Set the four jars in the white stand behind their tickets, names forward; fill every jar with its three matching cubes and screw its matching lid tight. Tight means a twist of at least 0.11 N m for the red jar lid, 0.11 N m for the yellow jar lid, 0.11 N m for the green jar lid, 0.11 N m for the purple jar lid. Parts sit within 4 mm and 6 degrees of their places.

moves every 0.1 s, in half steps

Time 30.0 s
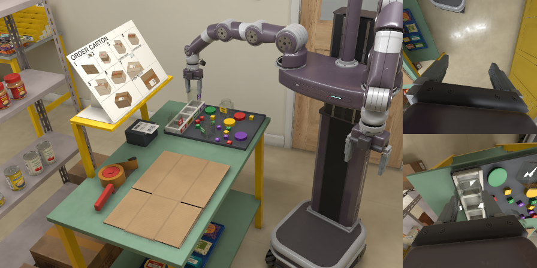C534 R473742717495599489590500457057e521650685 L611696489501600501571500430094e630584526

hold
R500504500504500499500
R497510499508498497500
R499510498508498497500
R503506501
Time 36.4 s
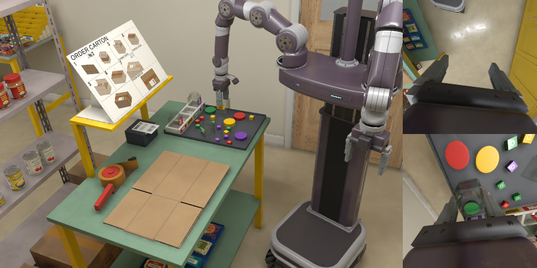C534 R508745694500600500455500410057e524622680 L611696489501600501571500430094e630584526

R424486466500406500500
R420488463498400501500
R420488461498398501500
R420486461498398501500
R420486463499400503500
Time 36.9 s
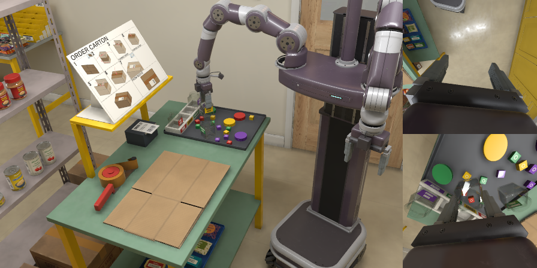C534 R488743685501600500538500408057e514624668 L611696489501600501571500430094e630584526

R413488472499406503500
R408490483498416501500
R412492503499446503500
R420496521499476503500
R443498525501492502500
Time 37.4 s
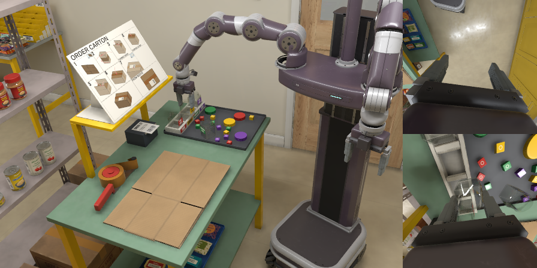C534 R462740681501600499590499457057e508636663 L611696488501600501571500430094e630584526

R465498519
R485498510
hold
R503496501
hold
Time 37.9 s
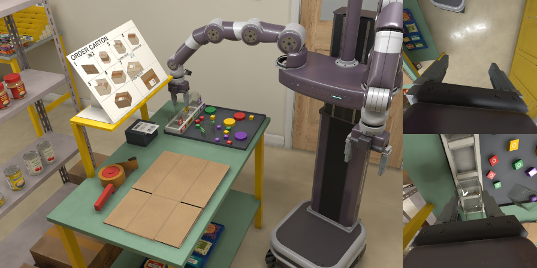C534 R457740684500600500590500457057e508641663 L611696488501600501571500430094e630584526

hold
R503498501
hold
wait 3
R503504501488500507500
R503512501476500511500
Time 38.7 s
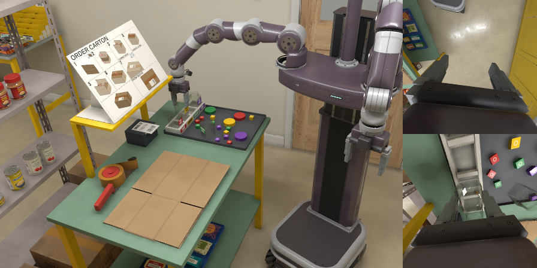C534 R457741684497600494590500457057e508642664 L611696488501600501571500430094e630584526

R504516505476500511500
R505516507484500508500
R505510507
R507508506
R507510506500500500500
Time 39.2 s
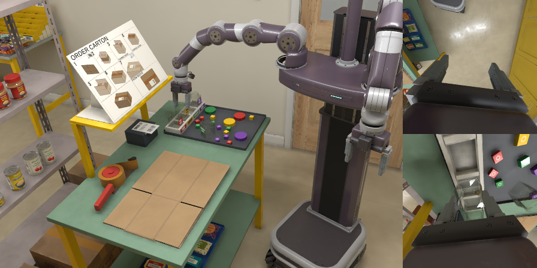C534 R457744686492598484590500457057e510646669 L611696488500600501571500430094e630584526

R506512504504500499500
R503520497514500493500
R496524489523500487500
R498522488522500490500
R498516490514500497500
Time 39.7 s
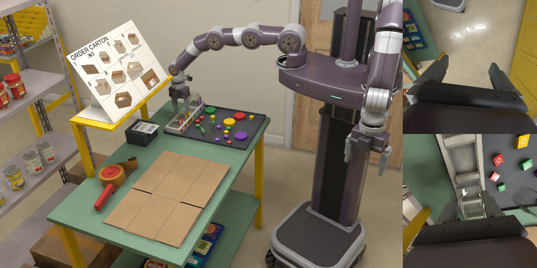C534 R456748684500600500590500456057e508650664 L611696488501600501571500430094e630584526

R500516494
hold
hold
hold
R501514497498498501511
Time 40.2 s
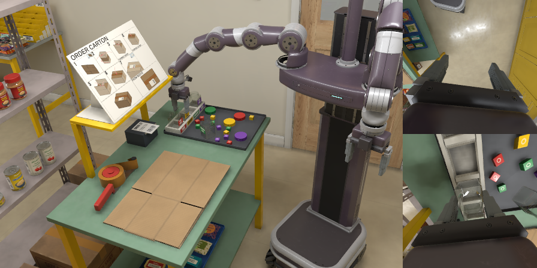C534 R456748684500600502590501457057e508651662 L611696488500600501571500430094e630584526

hold
hold
hold
R504490500
R506474500498500501500
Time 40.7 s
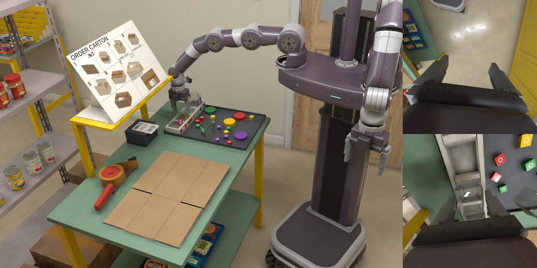C534 R456750684500600500590500457068e508651662 L611696489501600501571500430094e630584526

R504456499498500501504
R504448499500504500500
R507450495500510500500
R519466489500526500500
R533482479499546498500
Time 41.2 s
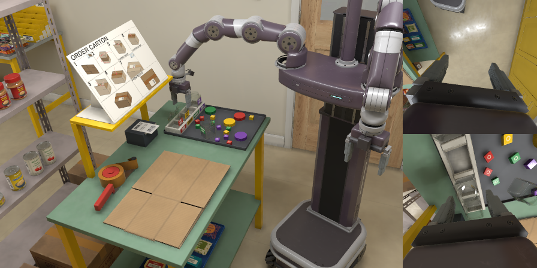C534 R459739682499600500583501444072e508638662 L611696489501600501571500430094e630584526

R547492470499566498500
R556496462500582500500
R561496456500592500500
R560496454499596498500
R557498453499596498500
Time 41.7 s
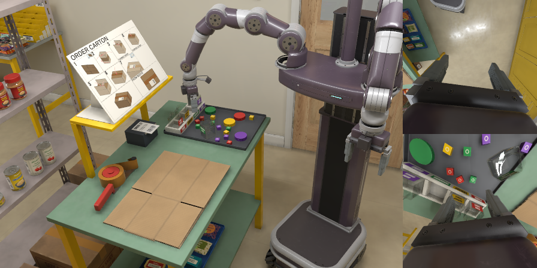C534 R473739670500600500515500401072e510625658 L611696489501600501571500430094e630584526

R557500451499594498500
R553502448500594500500
R550502445500594500500e496478472 Le501500502
R545500447499590498500
R538502454499580498500
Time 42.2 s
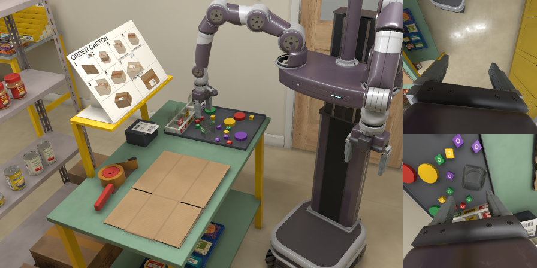C534 R485739657500600500440500420072e510618651 L611696488501600501571500430094e630584526

R529502464500560500500
R521500475500538500500
R513498489500520500500
hold
hold
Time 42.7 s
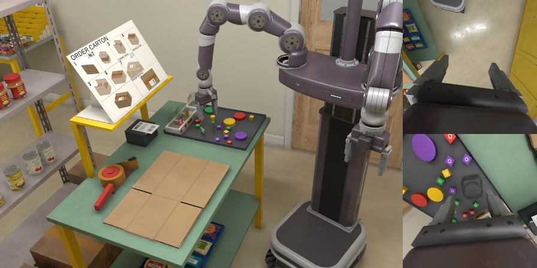C534 R490740651500600501417500445072e510617647 L611696489501600501571500430094e630584526

hold
hold
R496516495498502501500
R492534490498504501500
R495544493
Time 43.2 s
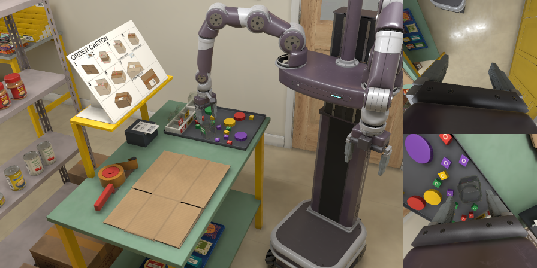C534 R488745650500600500416500446072e509621646 L611696488501600501571500430094e630584526

R499546498
R503540501
R504528500500500500460
R504514500500500500460
R503502501501500502460
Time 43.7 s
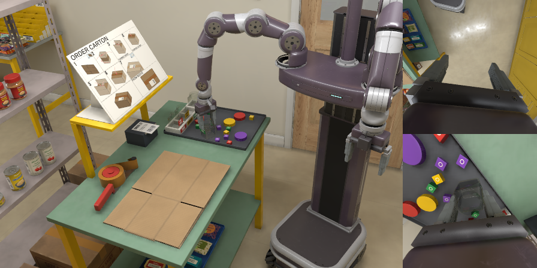C534 R488753650500600500416500446057e507629646 L611696489500600501571500430094e630584526

R503502501501500502490
R501500502500500500490
R501482502500498500490
R500462506501492502500
R498458522500472500500
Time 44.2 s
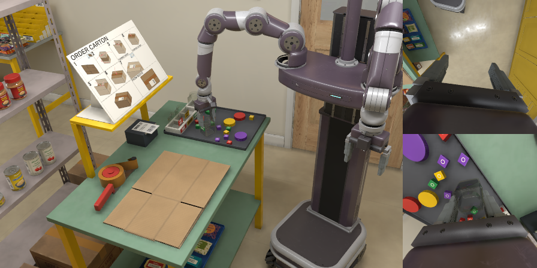C534 R488748651500600500419500441057e507626647 L611696489501600501571500430094e630584526

R494468536500448500500
R490478553500426500500
R488486564500410500500
R485490569500402500500
R486488571500400500500
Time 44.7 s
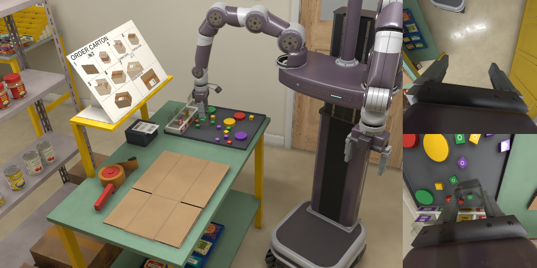C534 R484744667500600500485500401057e510623657 L611696489501600501571500430094e630584526

R488488571500400500500
R488488571500398500500
R486488571500398500500
R485488569501402502500
R474488569501410502500
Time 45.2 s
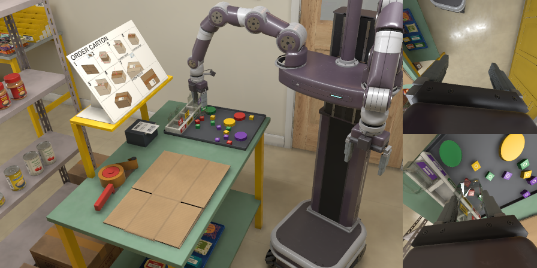C534 R480741685500600500566500425057e514626668 L611696489501600501571500430094e630584526

R463492567500422500500
R446494556501450502500
R438496544501478502500
R447498530
R464498518
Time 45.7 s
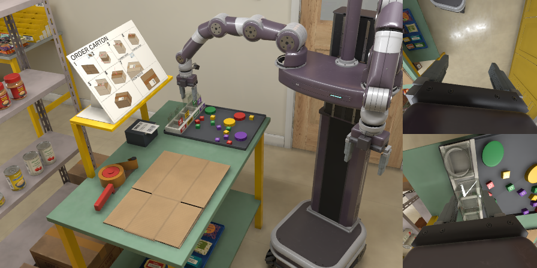C534 R466740700501600499590499457057e513639673 L611696489501600501571500430094e630584526

R483498506
R496498501501500502500
R502496499
hold
hold
hold
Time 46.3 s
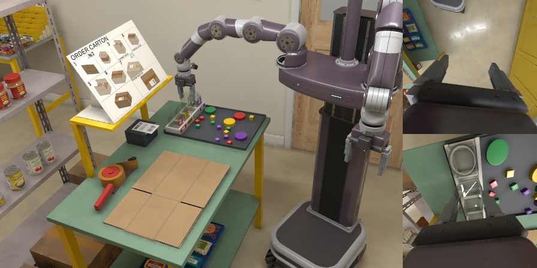C534 R464740700500600500590500457057e512642673 L611696489501600501571500430094e630584526

R505504502488500507500
R507512506476500511500
R505516509478500510500
R507516506486500509500
R507512506493500505500
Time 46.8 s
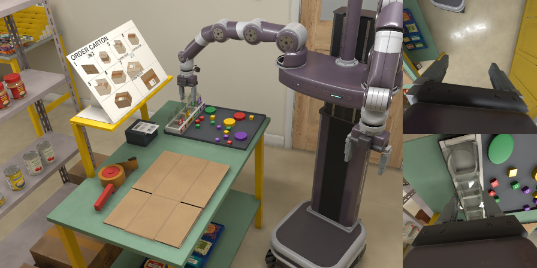C534 R465744702493599486590500457057e515647678 L611696489501600501571500430094e630584526

R507508506496500501500
R507504506
R505504502502500499500
R500512496513500495500
R498520490524500489500
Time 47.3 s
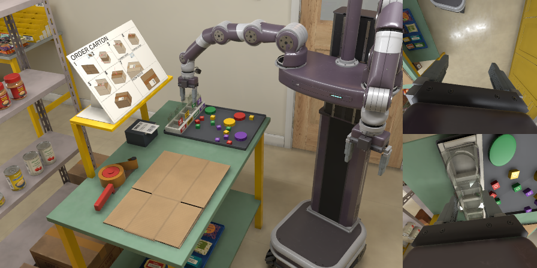C534 R465746703493599485590500457057e515650678 L611696488501600501571500430094e630584526

R498518488524500489500
R499516492515498494500
R500508496508498497500
hold
R502502499
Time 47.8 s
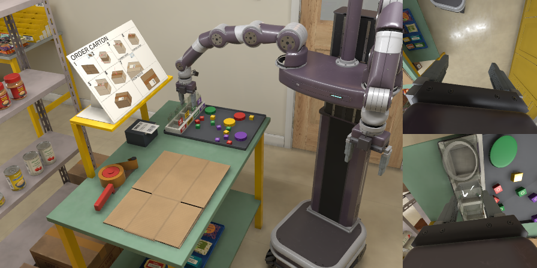C534 R464750701500600501590501457057e512651672 L611696488500600501571500430094e630584526

hold
R502502499498500501511
hold
hold
hold
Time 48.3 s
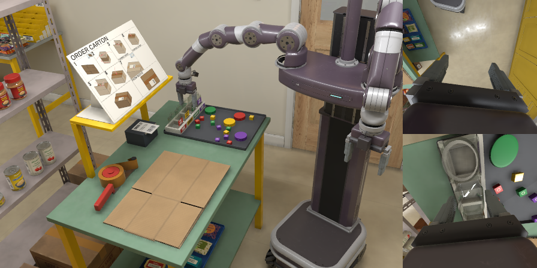C534 R464750700500600500590500457068e512651673 L611696489501600501571500430094e630584526

R504492499
R504476499
R502458499
R504448499499504498500
R508448497499510498500
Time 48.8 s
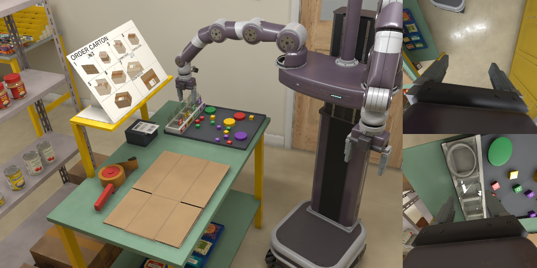C534 R464743700500600500590500456068e512644673 L611696489501600501571500430094e630584526

R518464491500526500500
R532484482500544500464
R545494473500566500500
R556496467499582498500
R557500464499586498500
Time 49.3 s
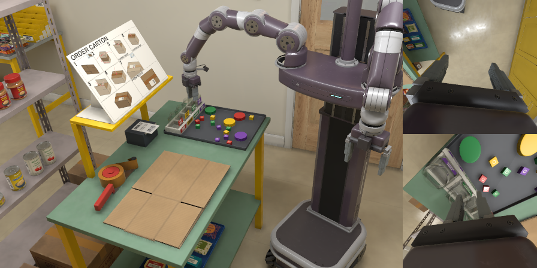C534 R474738695500600500558501418032e514630671 L611696489501600501571500430094e630584526

R555508465500584500500
R543526473500570500500
R530546483499552498500
R516564492499534498500
R506568498500520500500
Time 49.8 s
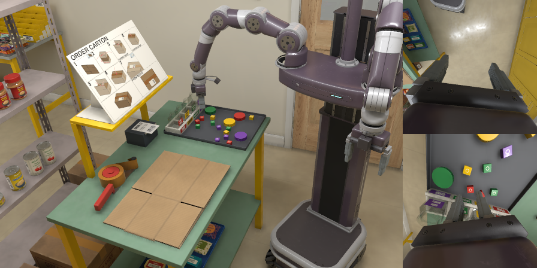C534 R483749688500600500503500400032e514632671 L611696489501600501571500430094e630584526

R504554499500512500500
R504534499500508500500
R502514499
hold
hold
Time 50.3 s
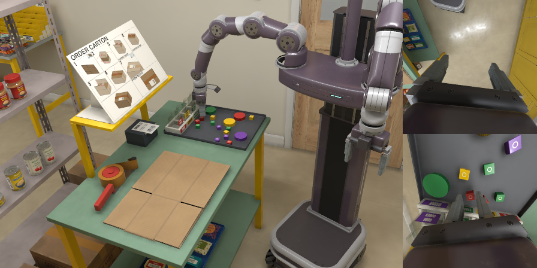C534 R483758688501600500496500400032e513641671 L611696489501600501571500430094e630584526

R503498501
hold
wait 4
R504496499
hold
hold
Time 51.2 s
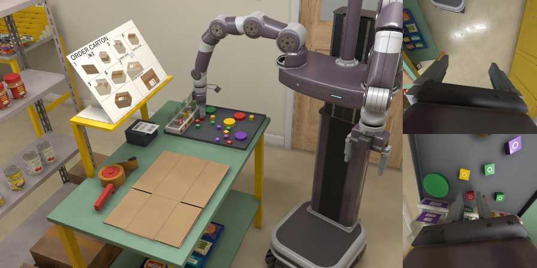C534 R483757688501600500496500400032e513640671 L611696489501600501571500430094e630584526

hold
R502516499501498502500
R500532500
R500532500500498500500
R502524499500498500468
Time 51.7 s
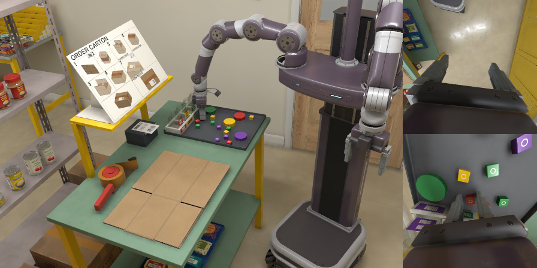C534 R483764688501600500497500400031e513646671 L611696489501600501571500430094e630584526

R504512499
hold
hold
R502498499
R502482499500502500500
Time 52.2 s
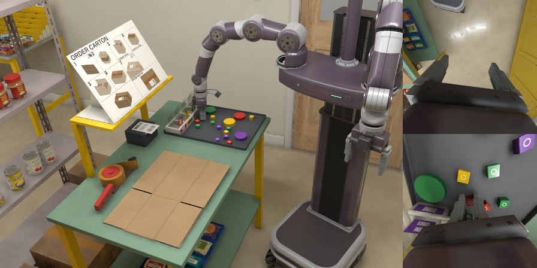C534 R483764688500600500497500400020e513647671 L611696489501600501571500430094e630584526

R497458497501506504500
R481436488505520513500
R466424476508532521500
R453418471509526529500
R444420465508512533500
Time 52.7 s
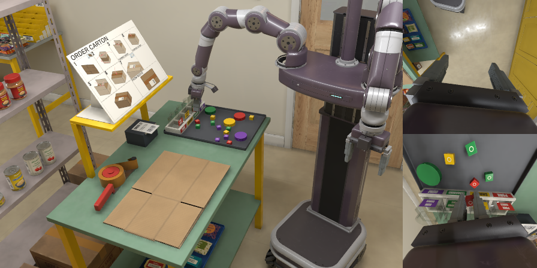C534 R474745683482598508478504402020e513630666 L611696488501600501571500430094e630584526

R439430463511498534500
R436442460513490536500
R431464453512488538500
R425482447509488541500
R437494455501500538500
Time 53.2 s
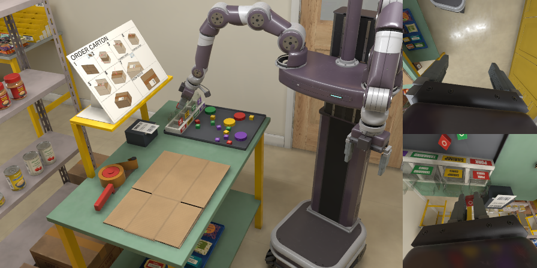C534 R457735672452586515484508402020e512623655 L611696489501600501571500430094e630584526

R456504467490514531500
R476514481490512519500
R493520494495506508500
R502516499499502503500
hold
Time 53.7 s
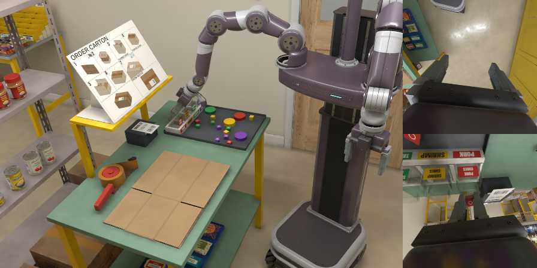C534 R450739668440579515475500403020e509629652 L611696489501600501571500430094e630584526

hold
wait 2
R506498498
R506498498500500500510
R504496499500500500509
R506494498
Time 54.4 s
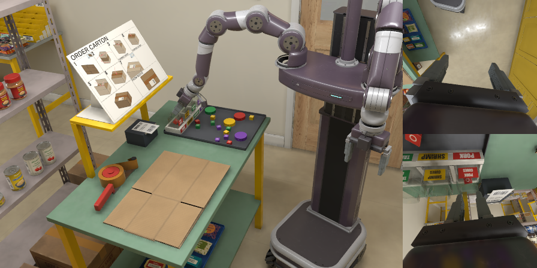C534 R450739667441579515475500403029e509629651 L611696489501600501571500430094e630584526

R517488494502496499503
R532482488503492497500
R549492478510480486500
R564512466517464477500
R580526456519452472500
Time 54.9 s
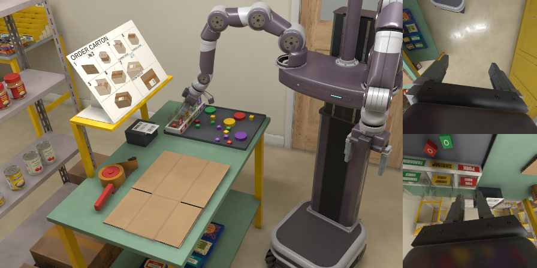C534 R458737663445582513487507401032e511624650 L611696489501600501571500430094e630584526

R592532449520444467500
R598532447520438467500
R598532447518436468500
R598532447515434467500
R600532446512434468500
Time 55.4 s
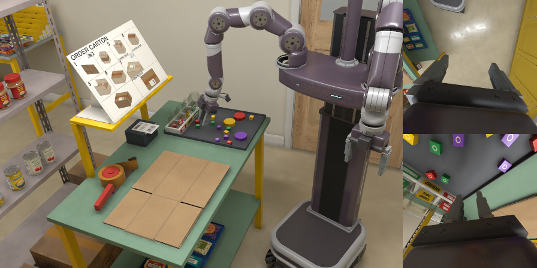C534 R485747647469595504551520416032e511624643 L611696489501600501571500430094e630584526

R598530447508438469500
R596530449506444470500
R590528454502460471500
R578524458500476477500
R559516470500488483500
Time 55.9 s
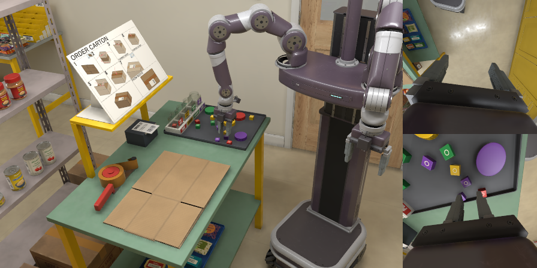C534 R509756634494600500585505448032e510630633 L611696488501600501571500430094e630584526

R538508482500494487500
R521504492
R506500498499498498500
hold
R501498502
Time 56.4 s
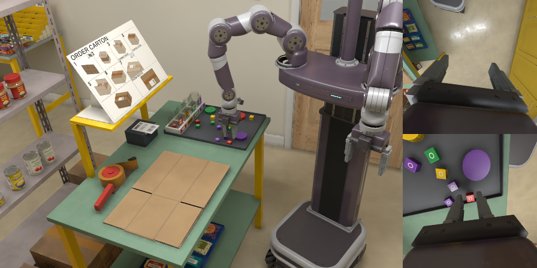C534 R514757631500600500587500451032e510631630 L611696488501600501571500430094e630584526

hold
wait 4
R500500500
hold
hold
hold
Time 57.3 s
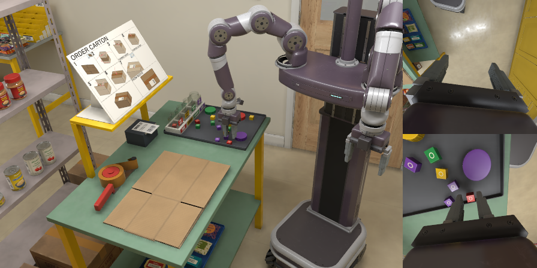C534 R514757631500600500587500451032e510631630 L611696488501600501571500430094e630584526

R500516500
R500532500
R500534500
R500526500498500501468
R502512499
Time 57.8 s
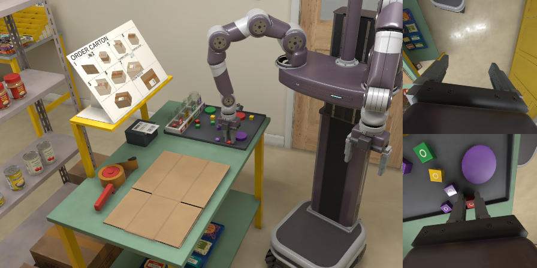C534 R514765631500600500587499451020e509638630 L611696488501600501571500430094e630584526

R503502501
hold
R503496501
R499478503
R493458505501500502500
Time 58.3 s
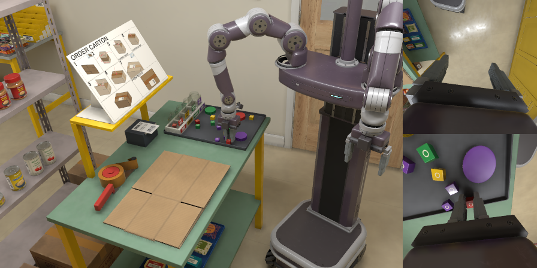C534 R513762631500600500587500451020e509637630 L611696488501600501571500430094e630584526

R476454515501504508500
R452460526501510515500e497462527 Le501500502
R431464538499516522500
R415466548499522526500
R406468552498536529500
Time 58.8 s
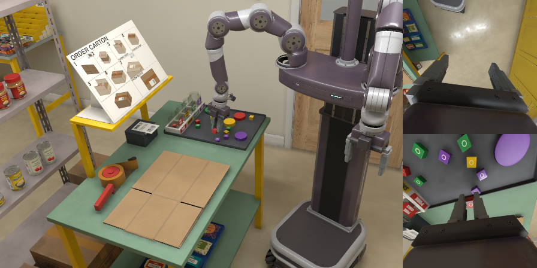C534 R496751641482598501577515438020e510626639 L611696488501600501571500430094e630584526

R409468553496552529500
R409464553492562531500
R409464553488566530500
R409466553482566532500
R409464553480566533500
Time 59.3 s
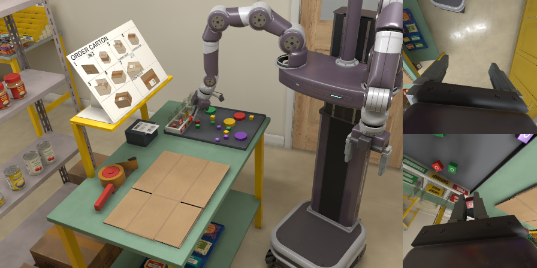C534 R470742656457590508523519405020e511623647 L611696488500600501571500430094e630584526

R412464552478562532500
R418468549478556532500
R434476539481546528500
R451486529484534521500
R474504516490520512500
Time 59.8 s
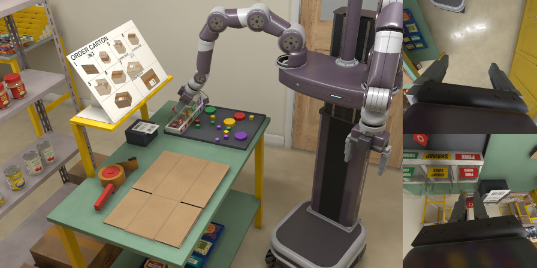C534 R452736666442580514479502402020e510626651 L611696489501600501571500430094e630584526

R489516506496508506500
R500512500
R502502499
hold
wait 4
R504498499
